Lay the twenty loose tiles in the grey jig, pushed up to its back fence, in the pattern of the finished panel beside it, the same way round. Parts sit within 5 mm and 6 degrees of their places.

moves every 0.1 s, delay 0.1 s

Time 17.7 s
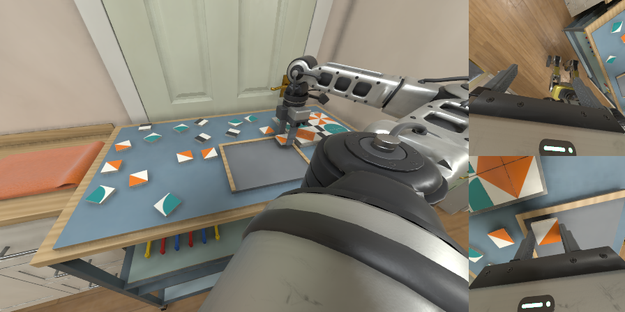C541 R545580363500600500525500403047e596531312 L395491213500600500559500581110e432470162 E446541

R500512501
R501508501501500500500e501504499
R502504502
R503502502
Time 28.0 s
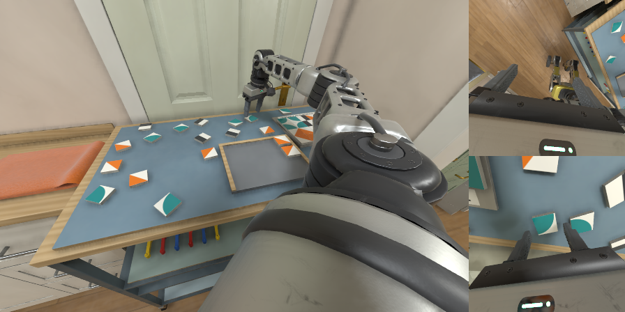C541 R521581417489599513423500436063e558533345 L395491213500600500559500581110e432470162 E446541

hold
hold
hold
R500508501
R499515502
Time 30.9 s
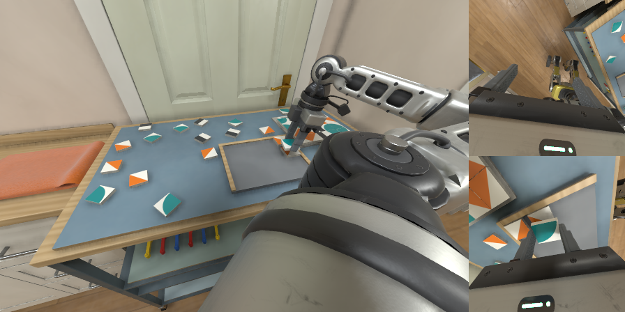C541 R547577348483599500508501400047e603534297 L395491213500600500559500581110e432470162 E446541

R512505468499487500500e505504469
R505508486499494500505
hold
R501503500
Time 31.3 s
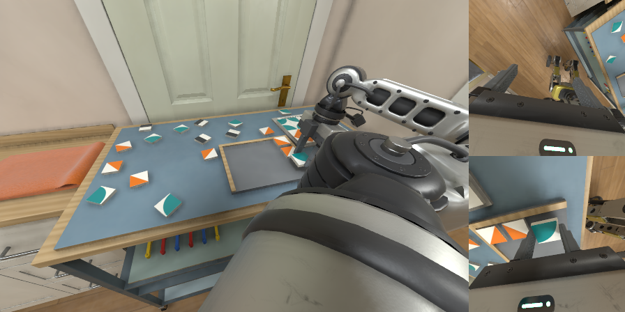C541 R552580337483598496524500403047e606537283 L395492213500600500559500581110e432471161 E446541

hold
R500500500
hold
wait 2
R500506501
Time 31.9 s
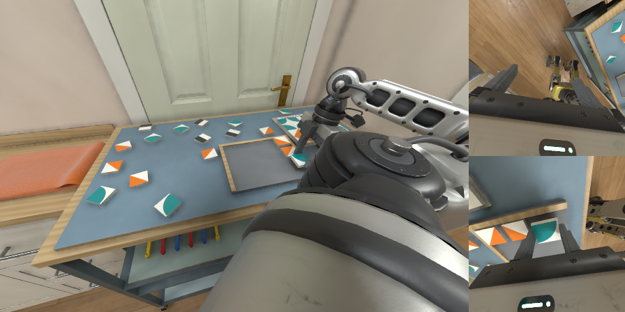C541 R552580337483598496524500403047e606537283 L395492213500600500559500581110e432471161 E446541

R499511502
R500511503
R500508503
R500505507
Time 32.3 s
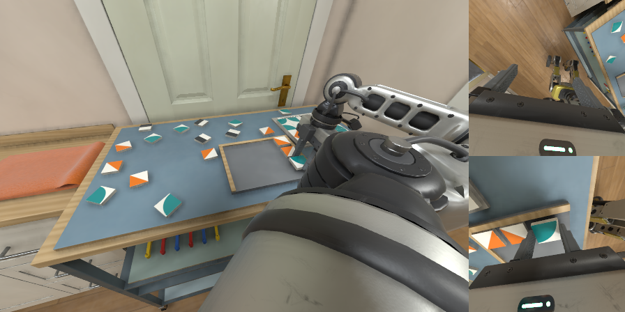C541 R552584338483598496524500403047e605538284 L395492213500600500559500581110e432471161 E446541

R501503512
R501501509
R500501504500500500510
R500500501500500500505
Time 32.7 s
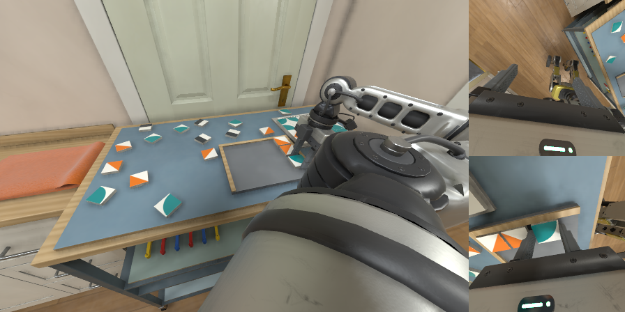C541 R552585341483598496524500403047e605537286 L395492213500600500559500581110e432471161 E446541

hold
hold
R500498500
R500490499e501502499
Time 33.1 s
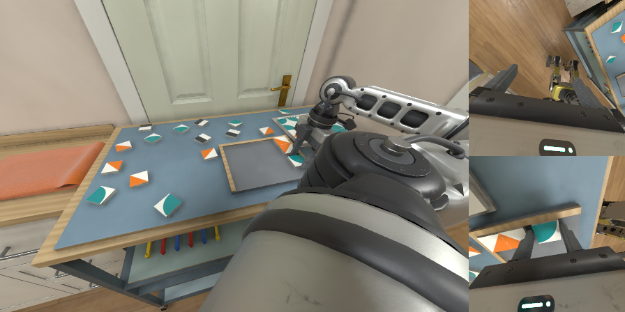C541 R552585341483598496524500403052e605537287 L395492213500600500559500581110e432471161 E446541

R499482502500500500511e500500504
R495482513500499499500e497497518
R491487527501498497500e492493534
R487493540501497496500e488492544
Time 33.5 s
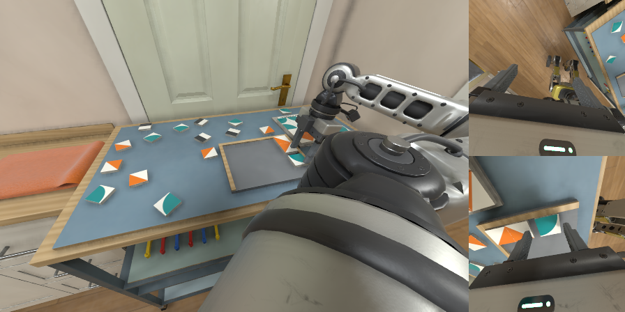C541 R551579344484599496524500403063e605536290 L395491213500600500559500581110e432470162 E446541

R485497548501496495500e483492549
R483499551502496495500e477494551
R483500552502496495500
R483500552502496495500
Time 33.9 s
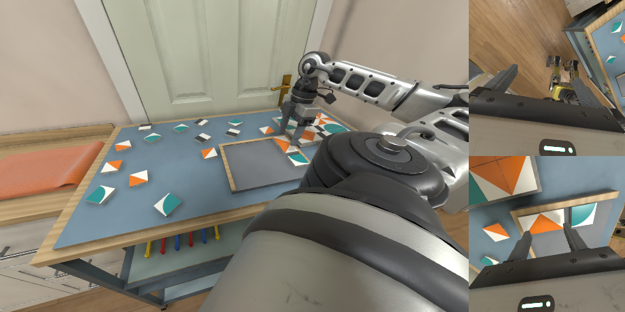C541 R545577363490599497529500404063e597533311 L395491213500600500559500581110e432470162 E446541

R483502552503496495500
R485507548503496495500
R487512542502497496500
R493514526502498497500
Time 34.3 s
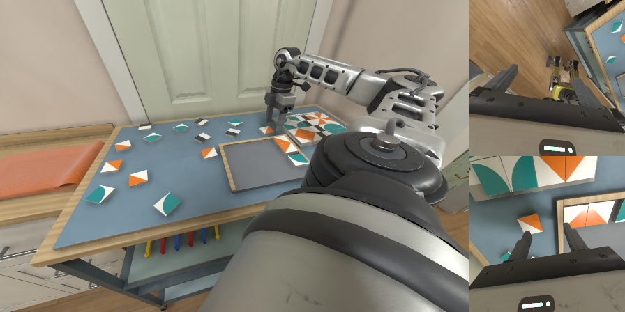C541 R538578385498600499535500406063e583531329 L395491213500600500559500581110e432470162 E446541

R498512509
R501507501501500500500
hold
hold
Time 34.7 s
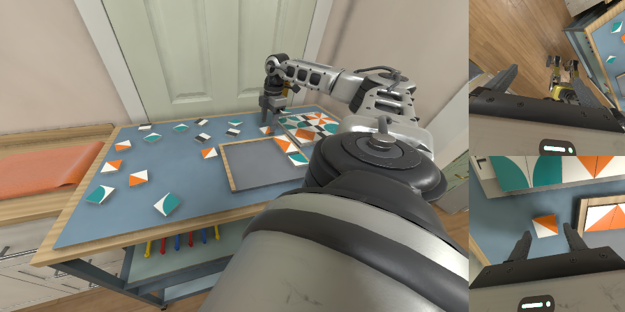C541 R536582391500600500537500407063e578532333 L395491213500600500559500581110e432470162 E446541

hold
hold
R500508501
R500515502
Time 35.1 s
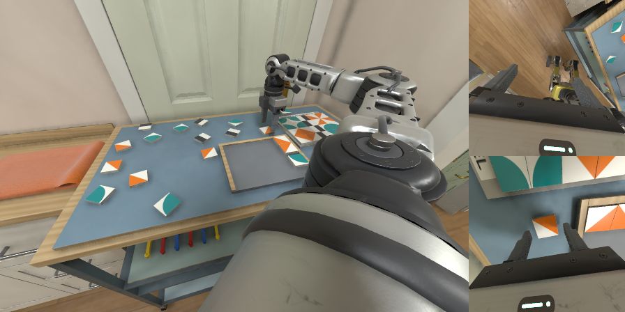C541 R536583391500600500537500407063e578532333 L395491213500600500559500581110e432470162 E446541

R500516501
R500511500
R500506500
hold
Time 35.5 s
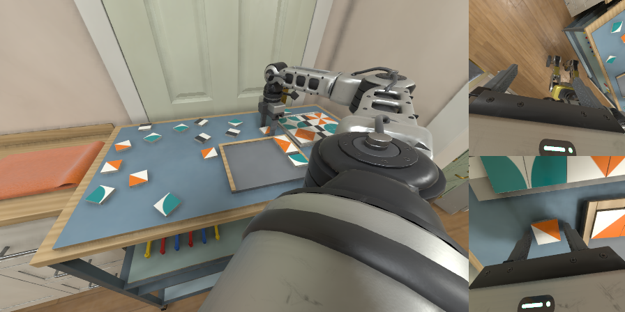C541 R536589392500600500537500407063e578532333 L395491213500600500559500581110e432470162 E446541

hold
R500500500500500500479
hold
hold
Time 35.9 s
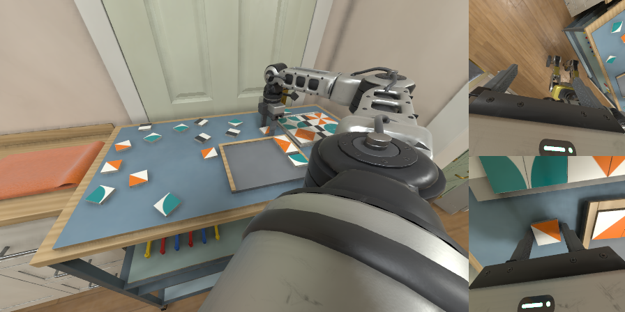C541 R536589392500600500537500407047e578532333 L395491213500600500559500581110e432470162 E446541

hold
R500498500500500500490
R500488500
R500478499
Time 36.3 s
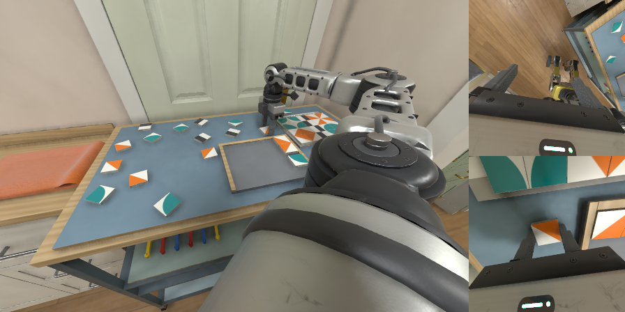C541 R536588392500600500537500407047e578532333 L395491213500600500559500581110e432470162 E446541

R499476492500501500500
R499479483500502500500
R498485470500504500500
R497490460500505500500e520501483
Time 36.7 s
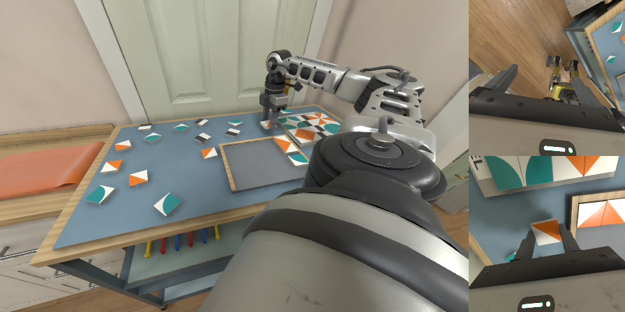C541 R535579387500600501534501406047e580531332 L395491213500600500559500581110e432470162 E446541

R497495455499505500500e520503480
R497500455499506500500e519502480
R497503458499505500500e516501482
R497504465499504500500
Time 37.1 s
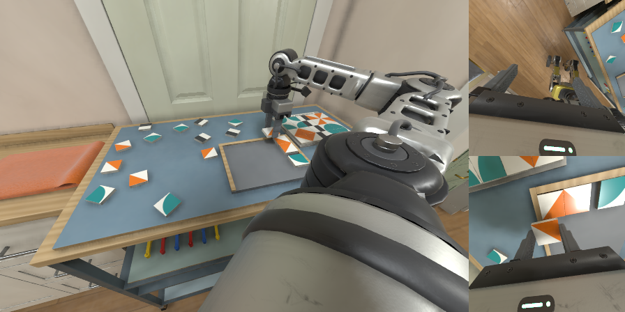C541 R534577368500600501527501404047e589532323 L395491213500600500559500581110e432470162 E446541

R498506479499503500500
R499507493499501500505
R500505500
hold
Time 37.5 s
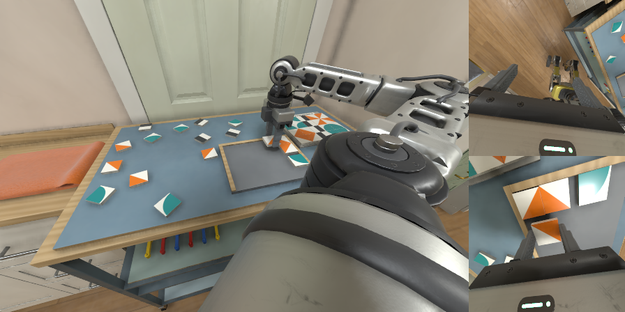C541 R533580360500600500524500403047e592532319 L395491213500600500559500581110e432470162 E446541

hold
hold
hold
R500506501
R500512501501501501500
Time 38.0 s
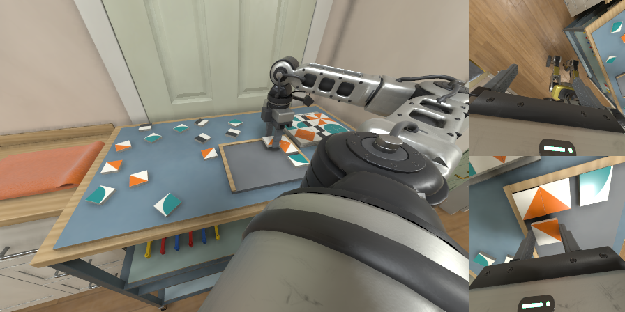C541 R533580360500600500524500403047e592532319 L395491213500600500559500581110e432470162 E446541

R500512501
R501509501
R503505502
R504503502
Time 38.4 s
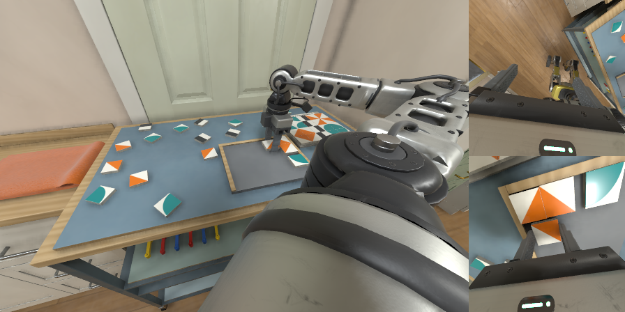C541 R534585361499600501523501403047e592532318 L395491213500600500559500581110e432470162 E446541

R503501502
R502501501500500500510
R501500501500500500505
hold
R500500500
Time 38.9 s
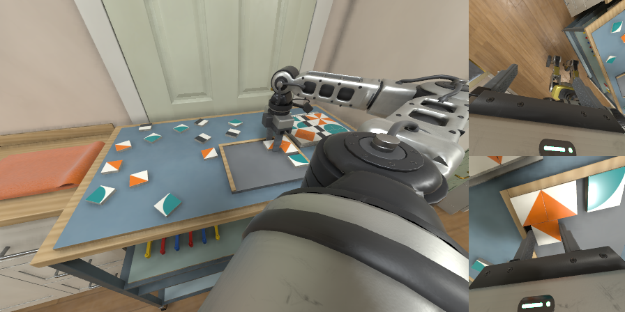C541 R535586362499600500523501403047e593531318 L395491213500600500559500581110e432470162 E446541

hold
hold
R500498500
R500490500
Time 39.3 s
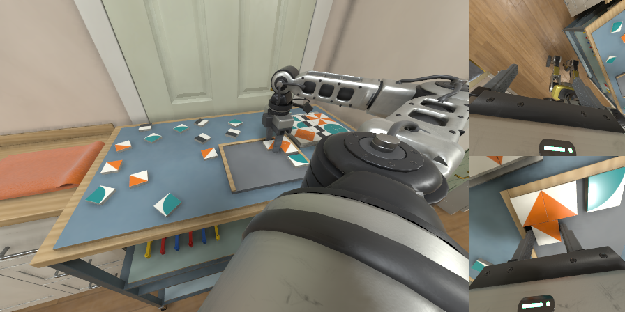C541 R535586362499600501523501403052e593531318 L395491213500600500559500581110e432470162 E446541

R502482500500501500511
R510482500500508500500
R521487500500517500500e508503488
R533492501500525500500e512504481
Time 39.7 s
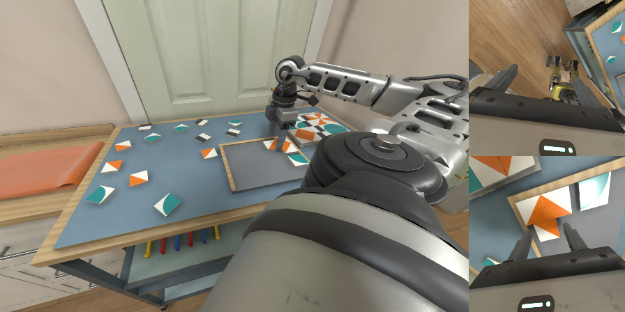C541 R538579362499600501515501401063e593531317 L395491213500600500559500581110e432470162 E446541

R540496501500531500500e514502476
R543499501499534500500e513500474
R544500501499534500500e512499475
R544500501500534500500e510500477
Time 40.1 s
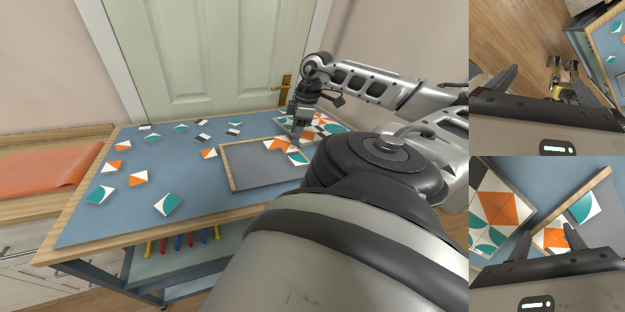C541 R555577362499600500469500405063e599532307 L395491213500600500559500581110e432470162 E446541

R544500501500534499500e508499479
R543500501500533499500e507500481
R543500501500533500500
R543500501500534500500
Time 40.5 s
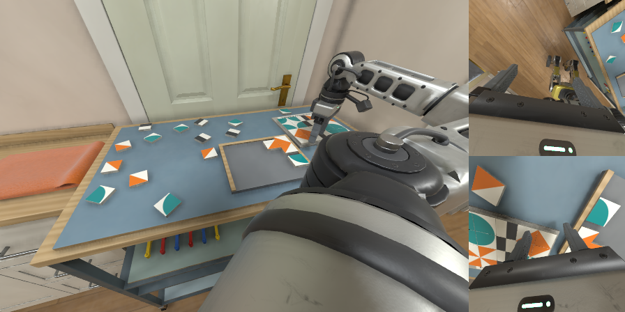C541 R574577362500600500426500432063e603532298 L395491213500600500559500581110e432470162 E446541

R544500501500534500500
R543500501500533500500e503501489
R542502501500533499500e502503492
R540507501500531499500
